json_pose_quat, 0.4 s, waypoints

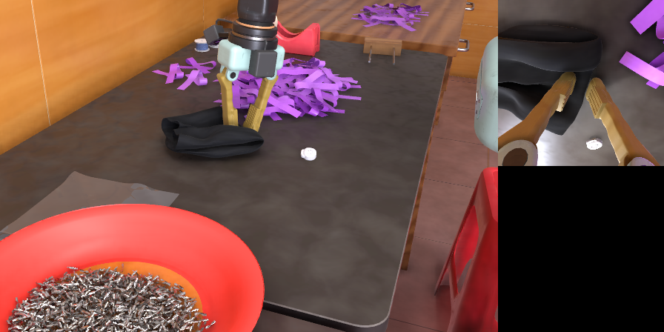R 463 21 678, 8 9 -99, -65 -75 -12, 16. Camera 182 767 1026, 30 -83 -47, -94 -35 2
{"arm": {"position": [0.463, 0.021, 0.678], "rotation": [0.058, -0.935, 0.349, -0.022], "gripper": 0.016}}

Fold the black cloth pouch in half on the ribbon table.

{"arm": {"position": [0.460, 0.017, 0.677], "rotation": [0.057, -0.935, 0.349, -0.021], "gripper": 0.008}}
